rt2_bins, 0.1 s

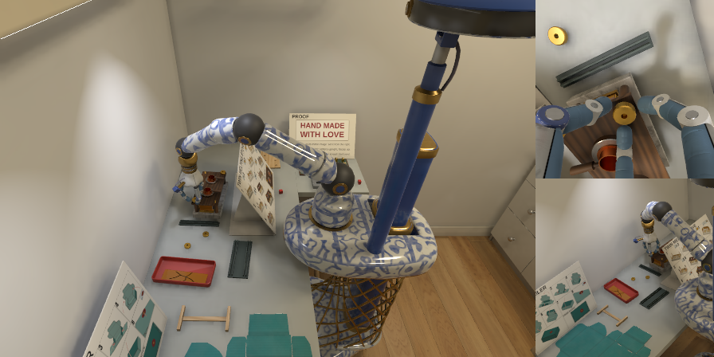R 591 -164 101, 0 0 -100, 54 -84 0, 32, tips 0 -24 147, 21 12 147, -21 11 147. Base. Camera 308 827 993, -1 -78 -62, -100 1 1

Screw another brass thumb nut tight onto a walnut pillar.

0 128 128 128 128 128 168 197 128 128 128 128 128 128 128 128 128 128 128 128
